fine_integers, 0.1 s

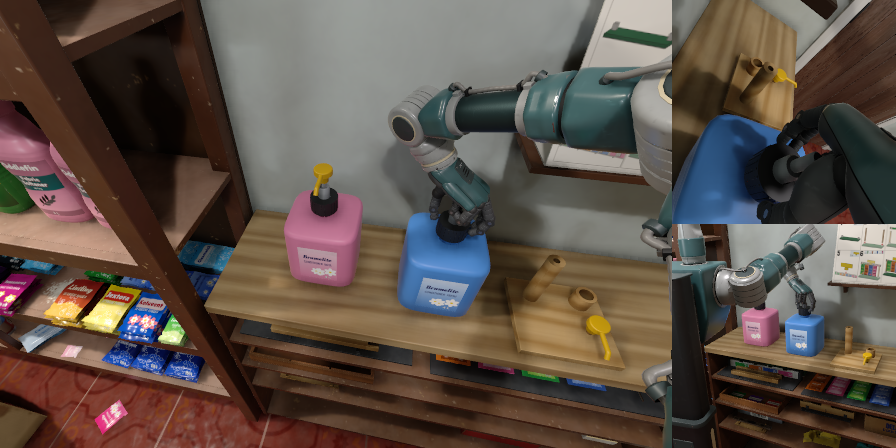R 582 -221 214, 1 1 -100, -44 -90 -1, 59, tips 15 10 124, 24 84 125, 6 83 126, -10 42 56, -22 41 51. Base. Camera 137 -2 649, 70 1 -71, 1 -100 0
58194,-22105,21355,-30516,7121,-144,5908,1503,960,12417,2362,8405,12548,618,8330,12561,-961,4161,5624,-2205,4145,5090,0,0,0

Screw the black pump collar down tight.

58084,-22099,21304,-31373,-1022,-128,6952,1507,395,12417,2357,8786,12540,600,8976,12560,-961,4061,6124,-2200,4070,5470,7,-5,1
